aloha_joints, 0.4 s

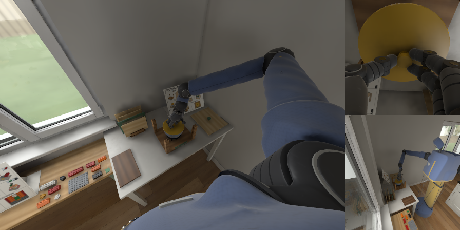R joints 90 54 -115 119 -56 -23 50, 669 -283 166, 24 7 -97, -17 98 3, 18, tips 0 -20 175, 15 21 177, -15 20 178. Torso joints 918. Base. Head -23 47. Camera 130 -40 913, 62 -27 -74, -40 -92 0
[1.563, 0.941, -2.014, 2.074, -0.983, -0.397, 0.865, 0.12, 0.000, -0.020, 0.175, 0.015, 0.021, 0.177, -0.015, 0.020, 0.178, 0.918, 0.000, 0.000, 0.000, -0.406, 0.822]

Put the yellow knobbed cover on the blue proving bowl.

[1.578, 0.947, -2.006, 2.087, -1.004, -0.387, 0.878, 0.20, 0.000, -0.027, 0.176, 0.015, 0.028, 0.177, -0.015, 0.028, 0.178, 0.918, 0.000, 0.000, 0.000, -0.403, 0.820]
